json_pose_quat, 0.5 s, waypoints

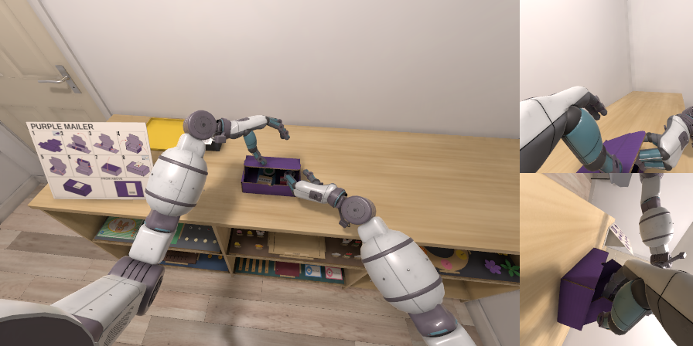R 644 -93 107, 95 18 -26, -17 98 7, 29, tips 21 33 153, 30 83 154, 6 83 155. L 651 11 222, -5 -62 -79, -72 57 -40, 95, tips 21 0 153, 30 -115 154, 6 -115 154. Base. Head 6 50. Camera 124 7 710, 64 6 -76, 10 -100 0
{"right": {"position": [0.644, -0.093, 0.107], "rotation": [0.603, -0.048, 0.792, 0.079], "gripper": 0.029, "thumb": [0.021, 0.033, 0.153], "index": [0.030, 0.083, 0.154], "middle": [0.006, 0.083, 0.155]}, "left": {"position": [0.651, 0.011, 0.222], "rotation": [0.147, 0.362, -0.873, 0.291], "gripper": 0.095, "thumb": [0.021, 0.000, 0.153], "index": [0.030, -0.115, 0.154], "middle": [0.006, -0.115, 0.154]}, "base": [0.000, 0.000, 0.000], "head": [0.096, 0.870]}

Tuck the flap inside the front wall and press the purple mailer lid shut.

{"right": {"position": [0.609, -0.092, 0.106], "thumb": [0.021, 0.034, 0.153]}, "left": {"rotation": [0.146, 0.362, -0.873, 0.292], "gripper": 0.096, "thumb": [0.021, 0.002, 0.153], "index": [0.030, -0.116, 0.154]}}
